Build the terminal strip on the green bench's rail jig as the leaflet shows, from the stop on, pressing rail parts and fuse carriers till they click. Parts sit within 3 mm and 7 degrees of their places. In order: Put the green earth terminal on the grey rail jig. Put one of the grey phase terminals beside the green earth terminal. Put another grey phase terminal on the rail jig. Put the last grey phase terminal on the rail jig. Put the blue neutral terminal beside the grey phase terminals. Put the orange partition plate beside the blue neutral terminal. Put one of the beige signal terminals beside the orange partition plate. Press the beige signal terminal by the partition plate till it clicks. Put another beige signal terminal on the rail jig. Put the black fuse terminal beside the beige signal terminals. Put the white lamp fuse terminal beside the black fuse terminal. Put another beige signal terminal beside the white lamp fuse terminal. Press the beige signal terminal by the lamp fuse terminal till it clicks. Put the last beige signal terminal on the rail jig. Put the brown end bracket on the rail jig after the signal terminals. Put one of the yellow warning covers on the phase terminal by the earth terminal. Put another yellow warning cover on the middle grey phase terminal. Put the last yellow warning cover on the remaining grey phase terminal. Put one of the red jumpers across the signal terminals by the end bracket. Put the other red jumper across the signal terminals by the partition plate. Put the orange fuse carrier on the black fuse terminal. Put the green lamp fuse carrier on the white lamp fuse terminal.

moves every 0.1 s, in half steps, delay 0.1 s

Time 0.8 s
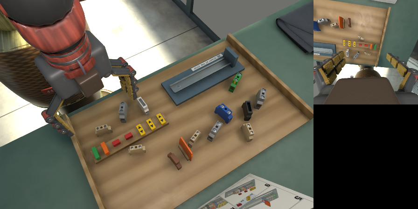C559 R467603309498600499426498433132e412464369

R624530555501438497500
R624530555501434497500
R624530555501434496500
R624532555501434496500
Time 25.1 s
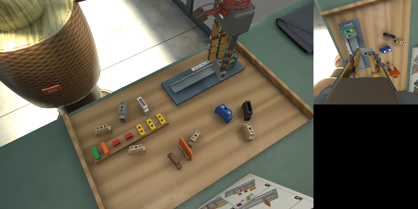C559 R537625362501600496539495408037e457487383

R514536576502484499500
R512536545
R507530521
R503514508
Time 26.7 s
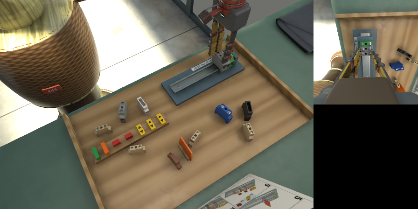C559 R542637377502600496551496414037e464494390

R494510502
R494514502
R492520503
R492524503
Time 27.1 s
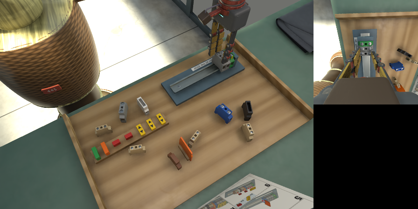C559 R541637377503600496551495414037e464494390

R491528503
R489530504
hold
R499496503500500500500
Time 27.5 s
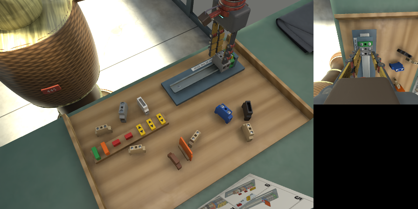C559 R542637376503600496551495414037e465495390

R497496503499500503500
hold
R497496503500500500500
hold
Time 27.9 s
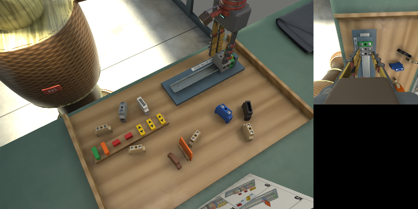C559 R542637376502600496551495414037e464495390

hold
R495496504500500500511
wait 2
R495494504
R495494504
hold
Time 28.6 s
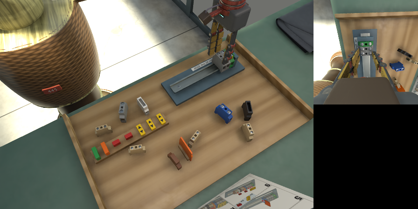C559 R541637377502600496551495414048e464494390

R493496498
R474494488
R450490473
R419488459500506500500
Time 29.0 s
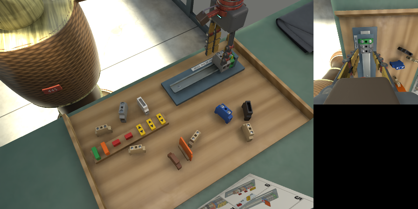C559 R538637375502600496551496414048e463493390

R397490446500514500500
R387494441503520501500
R387496439503524501500
R387498441501528502500
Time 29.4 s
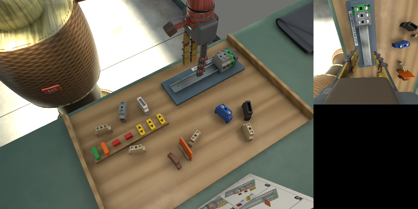C559 R517636363502600497541497409048e452485384

R387498441501532504500
R385496440501532504500
R385496440501532502500
R385498440501530502500
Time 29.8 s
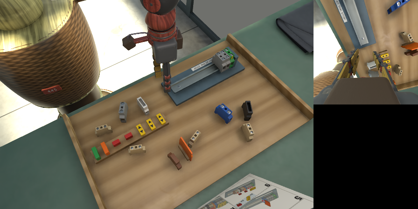C559 R493636350501600499520499402048e440480377

R389500440501528502500
R397500446501524502500
R411502453501520502500
R434504464499514503500
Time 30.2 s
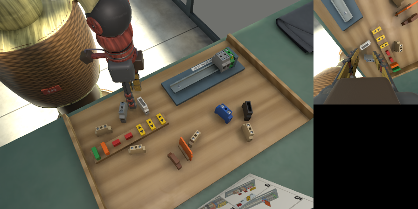C559 R471636338501600500501500400048e429476370

R456506478499508503500
R480502490
hold
hold
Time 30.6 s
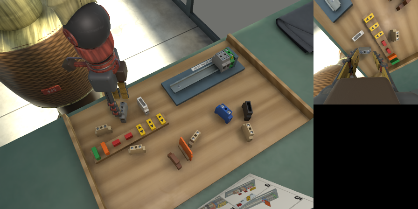C559 R463637334500600500495500400048e424476367

R495506504
R491518505
R493522505
R496518501500500500479
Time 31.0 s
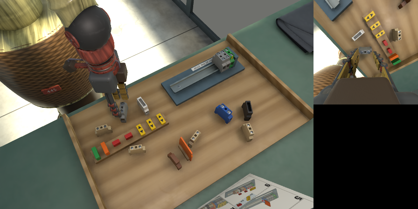C559 R463640335500600500496500400048e425477366

R498510501
R498502501
R498498501
hold
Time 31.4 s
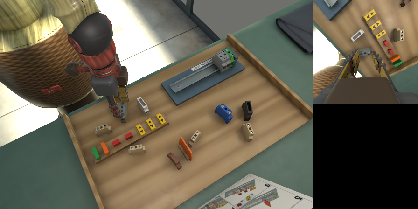C559 R463643334500600500496500400038e427479365

hold
hold
hold
hold
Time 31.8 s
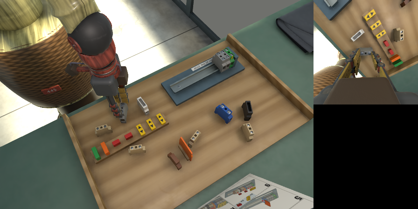C559 R463643334500600500496500400037e427479365

hold
hold
hold
R501474504
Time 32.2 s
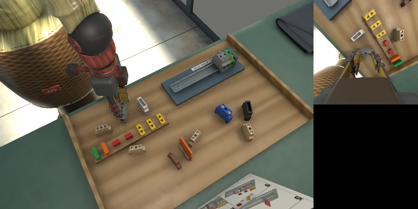C559 R463643334500600500496500400037e427479365

R507448508
R530422519
R554414532
R580426545500490500500
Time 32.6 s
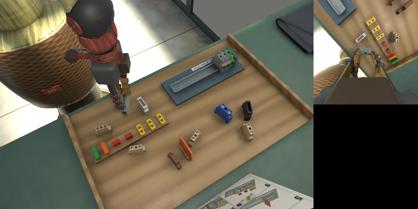C559 R467631337500600499495499400037e423474370

R597448552500478500500
R606468558500470500500
R611480560499466498500
R609490561499462498500
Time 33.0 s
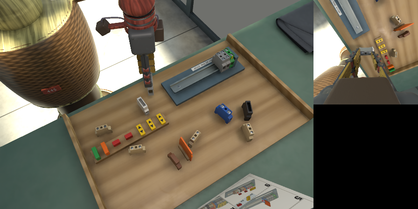C559 R488621348499600498512498401037e427471379

R609496561499462498500
R612500562499462496500
R612506562499464496500
R609514561499468496500
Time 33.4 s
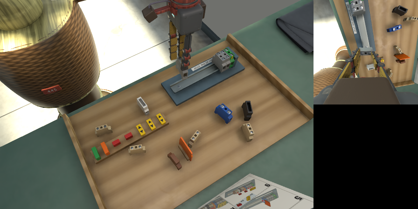C559 R512621361500600496538497407037e439475384

R604522558501476496500
R590534550501486497500
R572542540
R543542525
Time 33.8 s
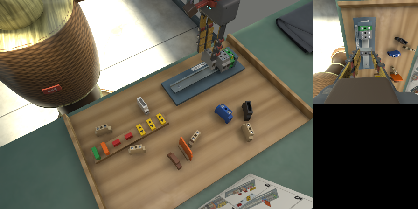C559 R533628372501600496551496414037e454484388

R520534514
R505518507
R499504503
hold
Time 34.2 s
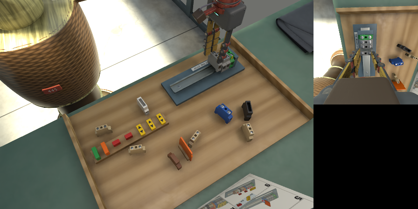C559 R537634375502600496551496414037e460491389

hold
hold
R500500500
R503504501
R501506502
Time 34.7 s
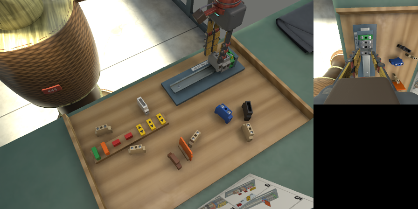C559 R537634374502600496551496414037e461491389

R499506503499498498500
R496506501
R496506501
R496506501
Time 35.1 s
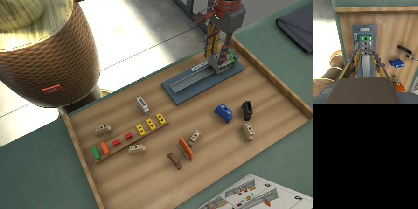C559 R538636375502600496552496414037e462492389

R496508501
R496512501
R494516502
R494520502
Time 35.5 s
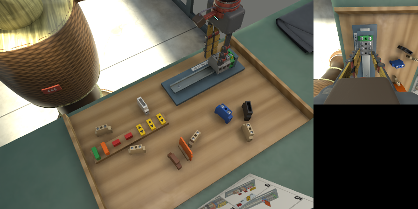C559 R538637375503600496552495414037e462493389

R491522503
R489526504
R489530504
hold
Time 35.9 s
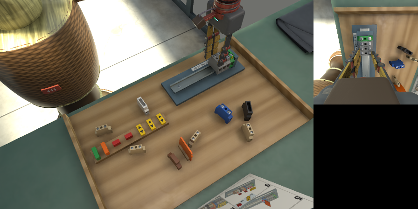C559 R538637374504600497552495415037e462493389

R498496501
hold
hold
R497496503
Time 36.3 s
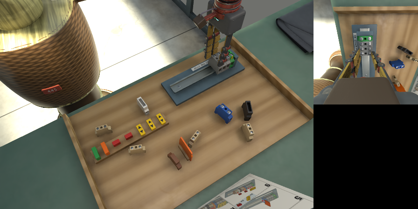C559 R538638374502600496552496415037e462493389

hold
hold
R495496504500502500511
R495494504
hold
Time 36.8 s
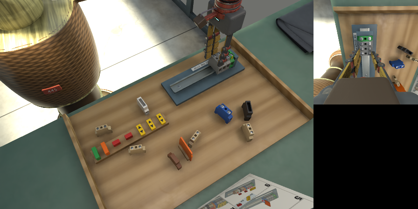C559 R538638374502600496552496415037e462493389

hold
hold
hold
R497488499
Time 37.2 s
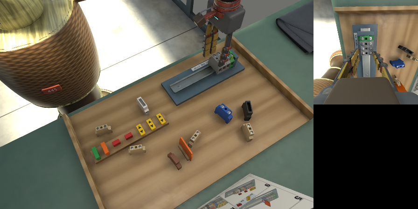C559 R538637375502600496551496414048e462493389

R497468499
R499446485
R500434458500498500500
R499444426502494499500
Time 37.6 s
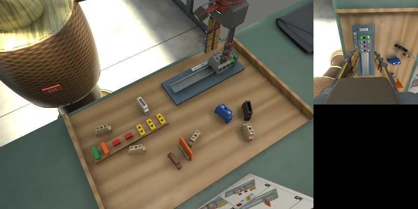C559 R538630372502600496551495414048e460490389

R501470397503490501500
R505492379503488503500
R506506375503488503500
R504520386501488502500
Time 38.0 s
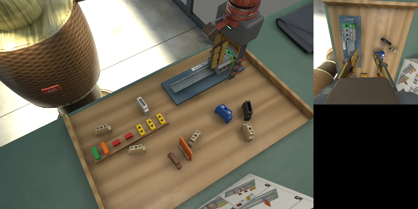C559 R539625350501600499558499418048e458489378

R501538408500488500500
R498548437500490500500
R499546467
R498534490497496499500
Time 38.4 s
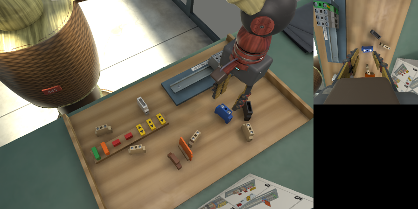C559 R540634331500600501564501423048e463498366

R496516501
hold
hold
hold
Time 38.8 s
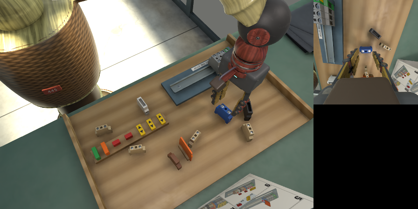C559 R540637331500600500565500424048e464501365

R498508501500502500500
R498520501
R499524503500502500500
R498516501500502500479
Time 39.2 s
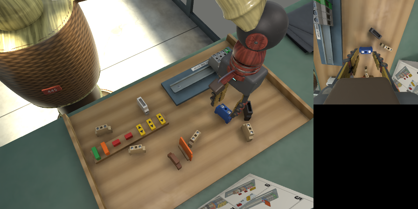C559 R540641331500600500564500423048e465503365

R498506501
hold
hold
hold
